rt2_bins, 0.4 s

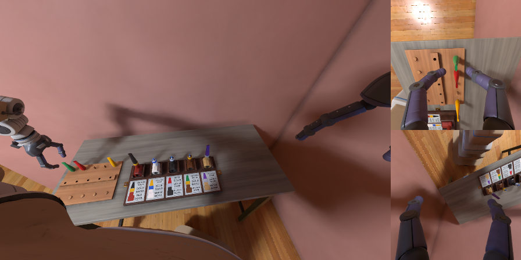R 345 -193 448, 0 0 -100, 0 100 0, 126, tips 0 -74 146, 0 74 147. L 182 745 115, 0 0 -100, 88 47 0, 39, tips 0 28 146, 0 -27 146. Base. Head 20 45. Camera 91 31 651, 66 24 -71, 34 -94 0

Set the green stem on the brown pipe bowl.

0 128 128 128 128 128 128 0 128 128 128 128 128 128 128 128 113 128 128 128 194 128 124 128 128 131 128 128 128 128 128 128
